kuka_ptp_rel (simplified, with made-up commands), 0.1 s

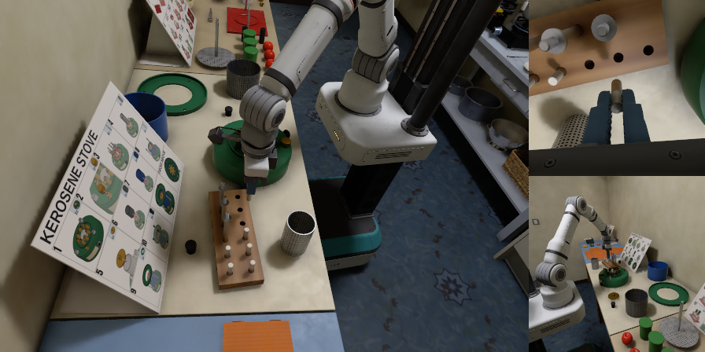R joints -38 36 92 0 51 -131, 517 358 122, 0 1 -100, -20 -98 -1, 10. Torso joints 474. Base. Camera 683 846 722, -25 -63 -73, -96 23 13

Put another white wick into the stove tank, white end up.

PTP_REL {A1 1.19, A2 -3.56, A3 4.48, A4 -0.02, A5 -1.05, A6 5.73}
GRIP(0.1)
